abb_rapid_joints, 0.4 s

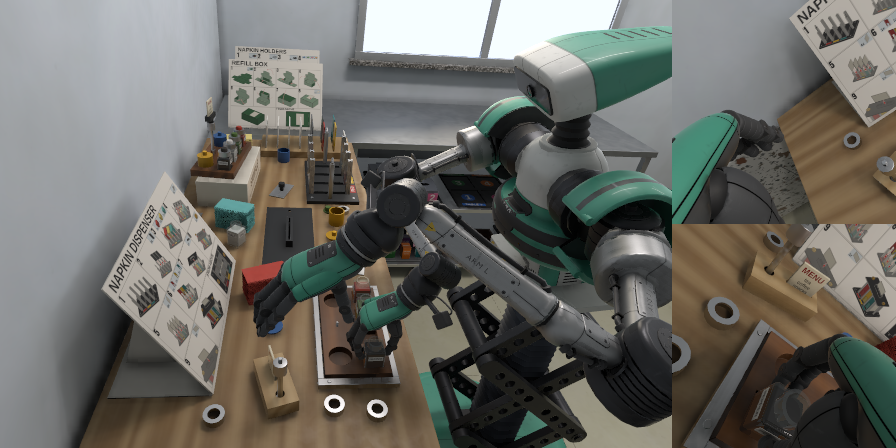R joints 76 -2 -94 94 31 -94 96, 410 157 50, 0 -1 -100, 100 0 0, 39, tips 14 18 125, 24 73 125, 6 73 126, -10 43 56, -22 42 51. L joints 88 67 -58 101 71 -82 31, 559 322 303, 0 -1 -100, -100 0 0, 96, tips 15 12 123, 21 -106 124, 4 -106 125, -13 -107 122, -28 -104 102. Torso joints 237. Base. Camera 587 791 751, -11 -84 -53, -99 8 7
T_ROB_R: MoveAbsJ [75.7,-1.5,-93.9,94.4,31.1,-93.6,95.7], vmax, fine, tool0;
T_ROB_R: g_MoveTo 39.3;
T_ROB_R: Set_thumb [14.4,18.4,124.5];
T_ROB_R: Set_index [24.0,72.7,125.4];
T_ROB_R: Set_middle [6.5,72.7,125.9];
T_ROB_R: Set_ring [-10.1,43.4,55.7];
T_ROB_R: Set_little [-21.9,41.9,50.7];
T_ROB_L: MoveAbsJ [87.7,66.7,-57.6,101.4,71.2,-81.7,30.9], vmax, fine, tool0;
T_ROB_L: g_MoveTo 96.0;
T_ROB_L: Set_thumb [15.1,12.0,123.1];
T_ROB_L: Set_index [21.1,-105.7,124.2];
T_ROB_L: Set_middle [4.0,-106.2,125.3];
T_ROB_L: Set_ring [-12.5,-106.9,121.5];
T_ROB_L: Set_little [-28.1,-104.4,102.2];
Set_torso [236.9];
Set_base [0.0,0.0,0.0];

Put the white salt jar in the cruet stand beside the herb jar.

T_ROB_R: MoveAbsJ [76.1,-1.3,-93.3,95.2,31.5,-94.4,95.6], vmax, fine, tool0;
T_ROB_R: g_MoveTo 50.7;
T_ROB_R: Set_thumb [15.3,14.3,124.6];
T_ROB_R: Set_index [24.0,78.7,125.5];
T_ROB_R: Set_middle [6.5,79.4,125.9];
T_ROB_R: Set_ring [-10.1,41.5,60.7];
T_ROB_R: Set_little [-22.0,40.6,55.0];
